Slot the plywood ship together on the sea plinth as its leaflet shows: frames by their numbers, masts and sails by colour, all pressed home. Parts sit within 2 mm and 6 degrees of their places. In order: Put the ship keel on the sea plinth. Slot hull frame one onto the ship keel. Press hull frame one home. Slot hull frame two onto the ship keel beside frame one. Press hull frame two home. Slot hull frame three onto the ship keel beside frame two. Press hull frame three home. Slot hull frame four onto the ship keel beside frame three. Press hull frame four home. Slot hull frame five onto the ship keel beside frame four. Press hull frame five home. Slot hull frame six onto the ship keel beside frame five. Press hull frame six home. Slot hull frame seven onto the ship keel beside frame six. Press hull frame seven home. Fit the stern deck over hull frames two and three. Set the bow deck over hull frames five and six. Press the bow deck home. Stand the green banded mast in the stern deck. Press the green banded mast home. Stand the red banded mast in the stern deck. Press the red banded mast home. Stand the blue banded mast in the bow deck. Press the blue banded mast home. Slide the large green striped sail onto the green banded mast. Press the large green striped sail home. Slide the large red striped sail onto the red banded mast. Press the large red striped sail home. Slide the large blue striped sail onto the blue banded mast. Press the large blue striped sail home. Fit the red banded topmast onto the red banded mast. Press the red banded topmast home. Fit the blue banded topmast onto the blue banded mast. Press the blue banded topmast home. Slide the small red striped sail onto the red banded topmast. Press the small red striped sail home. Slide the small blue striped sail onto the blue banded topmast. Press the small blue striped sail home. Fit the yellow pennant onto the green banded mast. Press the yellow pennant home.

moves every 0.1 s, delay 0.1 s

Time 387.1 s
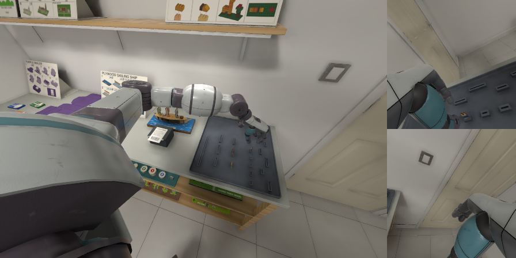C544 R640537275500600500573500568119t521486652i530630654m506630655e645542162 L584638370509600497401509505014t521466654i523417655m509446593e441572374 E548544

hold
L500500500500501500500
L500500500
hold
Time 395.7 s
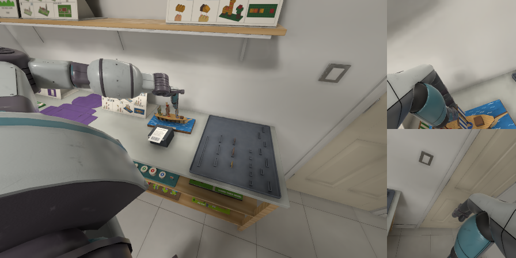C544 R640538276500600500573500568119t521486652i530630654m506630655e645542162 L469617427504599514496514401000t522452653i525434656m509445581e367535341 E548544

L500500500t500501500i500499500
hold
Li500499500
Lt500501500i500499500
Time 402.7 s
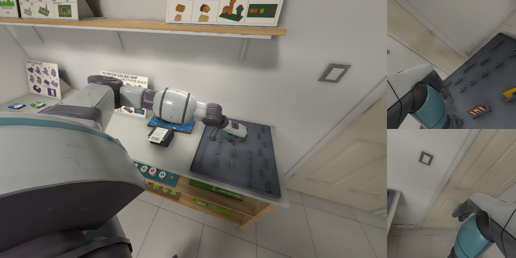C544 R640538276500600500573500568119t521486652i530630654m506630655e645542162 L558640371518595527402516511011t521464654i523420655m509446593e412566368 E548544

L499516491499499500500t500495500i501507500
L500515493t500495500i501506500
L500514495t500495500i501507500
L500512498t500495500i501506500
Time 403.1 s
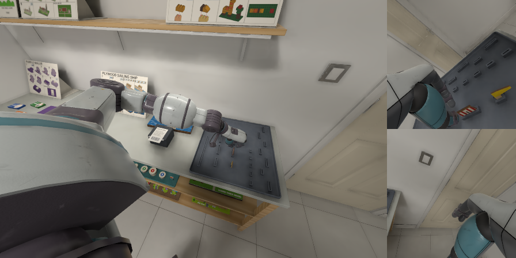C544 R640538276500600500573500568119t521486652i530630654m506630655e645542162 L557646368518595526402516509000t521457654i524428655m509446593e413569368 E548544

L500510499t500494500i501506500
L500506500t500494500
Lt500498499i500503499
Lt501496498i501507498m500500498
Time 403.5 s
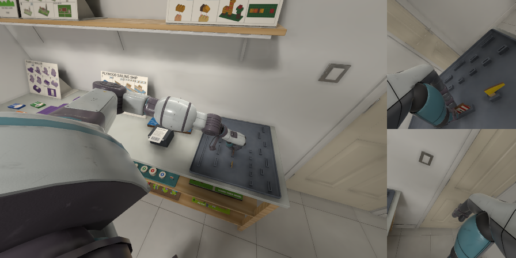C544 R640538276500600500573500568119t521486652i530630654m506630655e645542162 L557649367518595526402516509000t521452654i525432656m509446593e413571368 E548544

Lt501495497i501508497m500501496
Lt501493498
Lm500500496
Lm500500496
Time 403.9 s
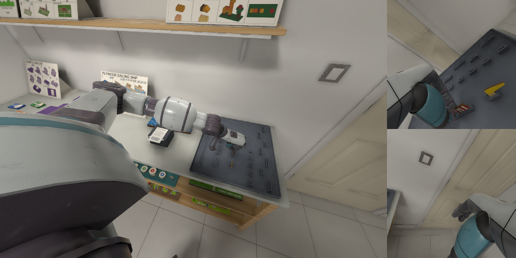C544 R640538276500600500573500568119t521486652i530630654m506630655e645542162 L557649368518595526402516509000t521453653i525434655m509447589e413571368 E548544

Lm500500496
Li501507498m500500496
L500495500
L500490500m500499497
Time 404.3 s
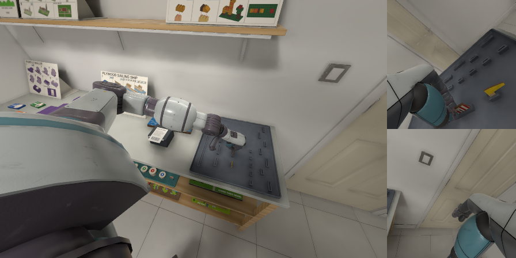C544 R640538276500600500573500568119t521486652i530630654m506630655e645542162 L557649367518595526402516509000t521452653i525434655m509446584e413571368 E548544

L499486501
L497483502
L490477506
L482471512
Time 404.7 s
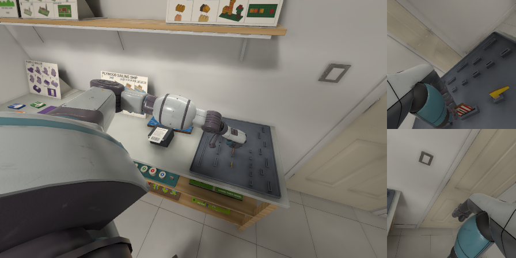C544 R640538276500600500573500568119t521486652i530630654m506630655e645542162 L556643368518595526402516509000t521452653i525434655m509446581e410567368 E548544

L470471521500499500500
L460475527500498500500
L455479530
L454482531500499501500
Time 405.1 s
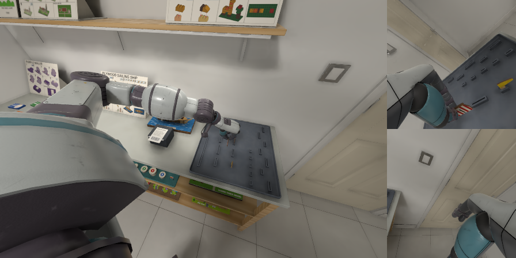C544 R640538276500600500573500568119t521486652i530630654m506630655e645542162 L543631377517595527402516508000t521452653i525434655m509446581e396556362 E548544

L454483532500498501500
L454483532
L454483531
L454483531500498500500
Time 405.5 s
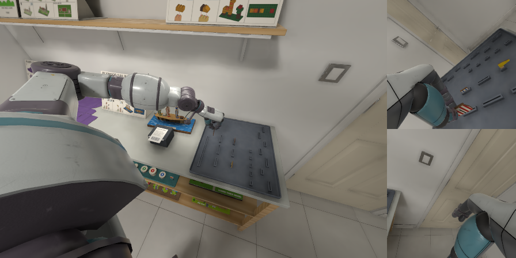C544 R640538276500600500573500568119t521486652i530630654m506630655e645542162 L524624389517595528401515506000t521452653i525434655m509446581e381546354 E548544

L453483532
L453483532499498501500e474485478
L454483532e476489479
L455483531
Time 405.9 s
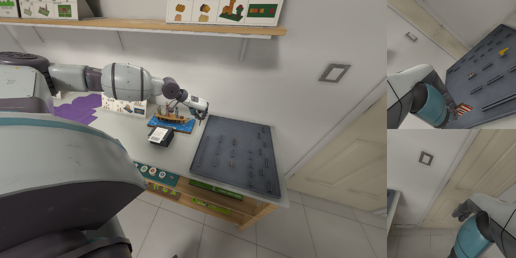C544 R640537275500600500573500568119t521486652i530630654m506630655e645542162 L504616401516595528401515504000t521452653i525434655m509446581e370538344 E548544

L454481532
L452486531500500501500
L453483532
L454482532
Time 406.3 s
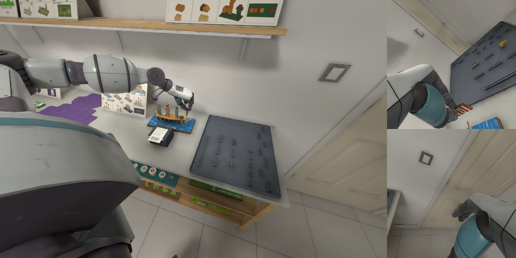C544 R640538276500600500573500568119t521486652i530630654m506630655e645542162 L485610414516595528401515504000t521452653i525434655m509446581e363535337 E548544

L454483531
L454484531e491501489
L457486529e494503493
L463489526
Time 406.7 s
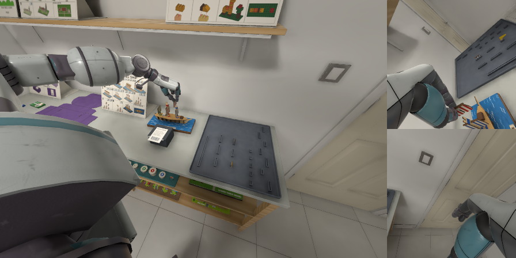C544 R640537275500600500573500568119t521486652i530630654m506630655e645542162 L465602426516595528401515504000t521452653i525434655m509446581e360535332 E548544

L473495519
L483503511
L493503505
L498501502
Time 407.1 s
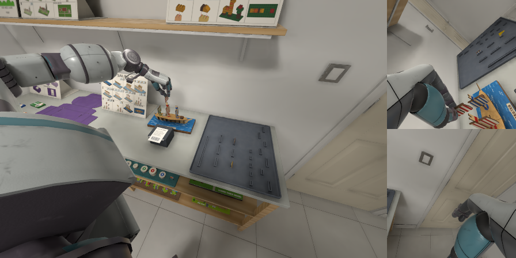C544 R640538276500600500573500568119t521486652i530630654m506630655e645542162 L455601433516595527401515504000t521452653i525434655m509446581e359535332 E548544

hold
hold
L499504499
L499507499
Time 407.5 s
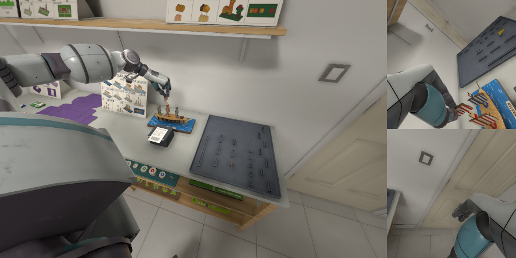C544 R640538276500600500573500568119t521486652i530630654m506630655e645542162 L455602433515595528401515504000t521452653i525434655m509446581e359535332 E548544

L500507499
L501504500
L501503500
L501502501
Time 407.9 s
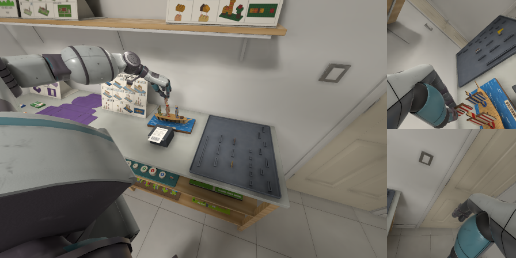C544 R640538276500600500573500568119t521486652i530630654m506630655e645542162 L455604433515595527401515504000t521452653i525434655m509446581e360536332 E548544

L500503500
L499504500
hold
hold
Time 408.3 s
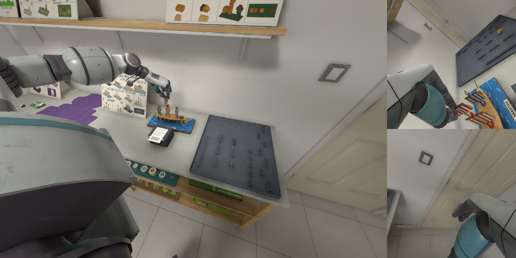C544 R640538276500600500573500568119t521486652i530630654m506630655e645542162 L455605433515595527401515504000t521452653i525434655m509446581e360536332 E548544

hold
L500502500t502493498m500499499
L500505500
L500508500
L500509500
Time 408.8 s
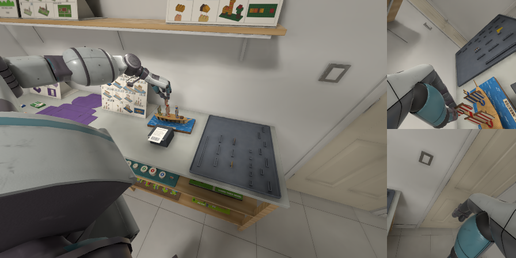C544 R640538276500600500573500568119t521486652i530630654m506630655e645542162 L455607433515595528401515504000t521452653i525434655m509445580e360536333 E548544

L500508500
L500507500
L500507500
L500507500
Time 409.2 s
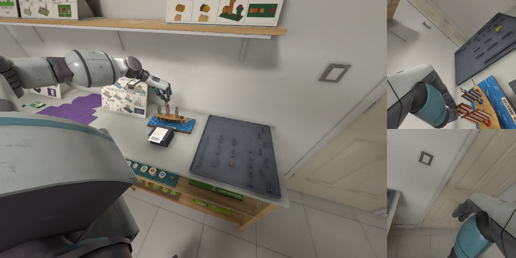C544 R640538276500600500573500568119t521486652i530630654m506630655e645542162 L455610433515595527401515504000t521452653i525434655m509445580e360536333 E548544

L500504500
L500502500
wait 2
Lt502495499i501505499
L500500500t500498500i500502500
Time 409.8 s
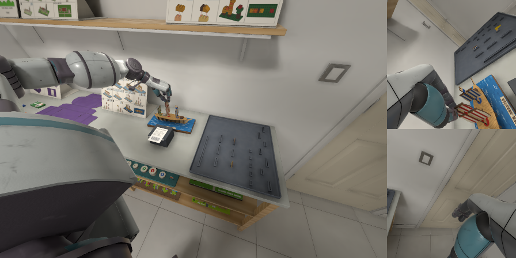C544 R640538276500600500573500568119t521486652i530630654m506630655e645542162 L455611433515595528401515504000t521452653i525434655m509445580e360536333 E548544

Lt500501500i500500499
Li500500499
Lt501501499i500497500
Li499493501
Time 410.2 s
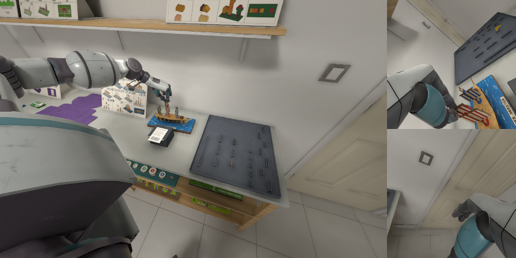C544 R640538276500600500573500568119t521486652i530630654m506630655e645542162 L455611433515595527401515504000t521455654i525435655m509445580e360536333 E548544

Lt501502499i499493500
Lt500505500i498486500m500501504
Lt500509500i498486498m500501507
Lt500506500i499492499m500500504
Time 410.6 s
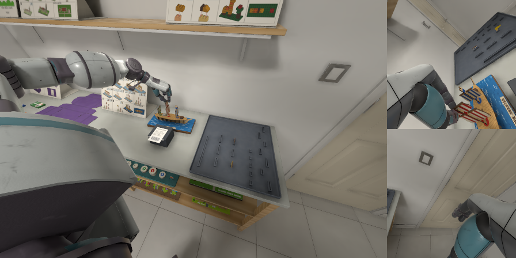C544 R640538276500600500573500568119t521486652i530630654m506630655e645542162 L455611433515595527401515504003t521459653i524426655m509445583e360536333 E548544

Lt500502500i500498500m500500503
Lm500500503
hold
Lm500500503
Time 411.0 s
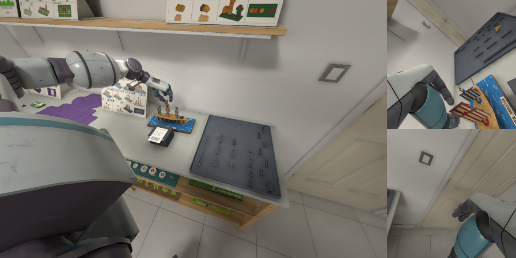C544 R640538276500600500573500568119t521486652i530630654m506630655e645542162 L455611433515595527401515504009t521462653i523421655m509446589e360536333 E548544

L500498500m500500503
L500492500
L500486500m499500502
L498487499497496500500m499500502
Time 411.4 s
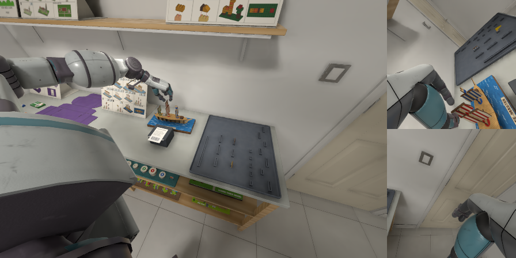C544 R640538276500600500573500568119t521486652i530630654m506630655e645542162 L455608433515595528401515504009t521462653i524421655m509446592e360536333 E548544

L496492497493492500500
L494496496491489499500m500500501
L492499496490487499500
L491500495489486499500
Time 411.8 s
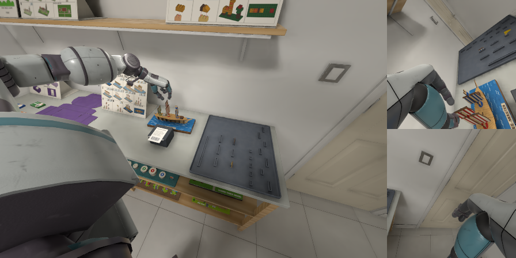C544 R640538276500600500573500568119t521486652i530630654m506630655e645542162 L452606431513597518402515488009t521462653i524421655m508446593e359534331 E548544

L492500495489486500500
L493500496490487500500
L494500497492489500500
L495501498494492500500
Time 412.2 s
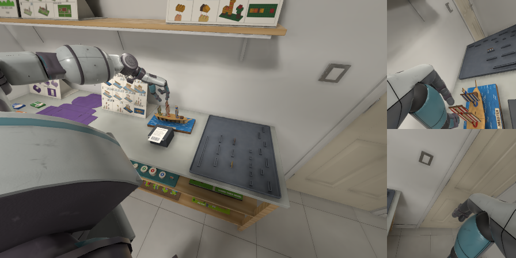C544 R640538276500600500573500568119t521486652i530630654m506630655e645542162 L449606429511599506406513468009t521462653i524421655m508446593e358531329 E548544

L497503498496494500500
L498506499
L499508499
hold
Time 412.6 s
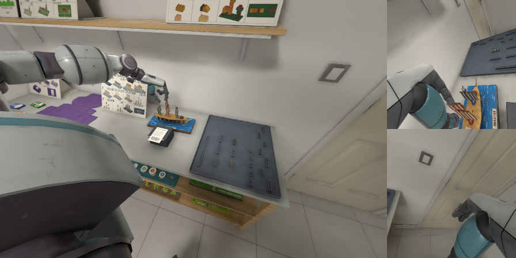C544 R640538276500600500573500568119t521486652i530630654m506630655e645542162 L448608428511599503408511462009t521462653i524421655m508446593e358531329 E548544

hold
L500503500500500500500
hold
L500503501500501500500
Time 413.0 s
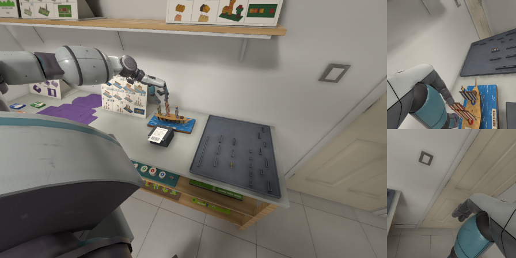C544 R640538276500600500573500568119t521486652i530630654m506630655e645542162 L448608428512599504408512462009t521462653i524421655m508446593e357531329 E548544

L500503502500505500500
L500504503500509501500
L500505502500507501500i499500500
L499508501
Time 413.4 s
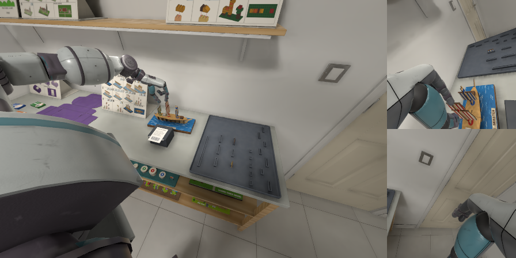C544 R640538276500600500573500568119t521486652i530630654m506630655e645542162 L449608429512599503405512470008t521462653i523421655m508446593e359532331 E548544

L499510500499501501500i499500501
L499511501
L499511501
hold
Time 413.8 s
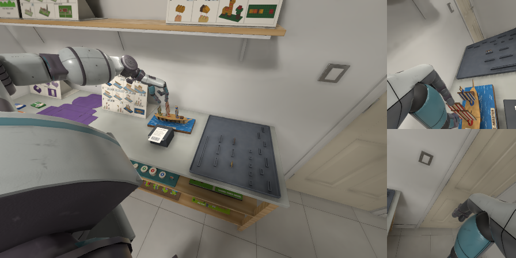C544 R640538276500600500573500568119t521486652i530630654m506630655e645542163 L449609429513599503405513471008t521462653i523422655m508446593e359533332 E548544

hold
hold
L499503502t500503500i499496500
L502494501t500504500i499494500
L514488497500501502500e502502503
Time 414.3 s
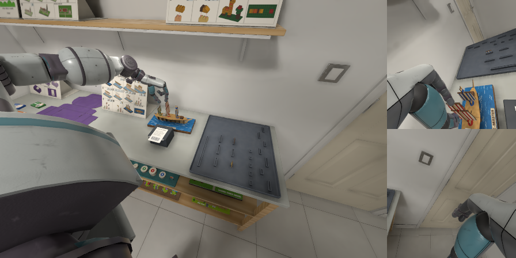C544 R640538276500600500573500568119t521486652i530630654m506630655e645542162 L448608429512599502405513471011t521464653i523420655m508446593e359532331 E548544

L529485491500502501500
L542494485500504501500i500500499
L550506482500505501500
L553515482500505500500i500501500
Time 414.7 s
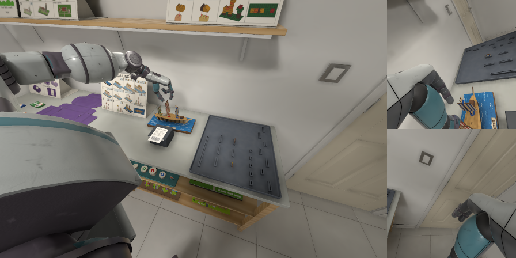C544 R640538276500600500573500568119t521486652i530630654m506630655e645542162 L461605425511599502404511474014t521466653i523417655m508446593e362534336 E548544

L553518482500505500500
L551518483500505500500
L551517482500505500500
L552517481500504500500
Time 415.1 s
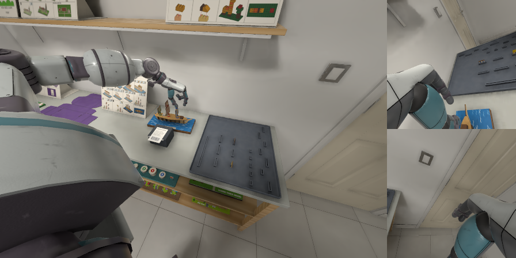C544 R640538276500600500573500568119t521486652i530630654m506630655e645542162 L483612418510599501402510481014t521466653i523418655m508446593e370538344 E548544

L553517481500504500500
L552518482500505500500
L552517483500505500500
L552518482500504500500
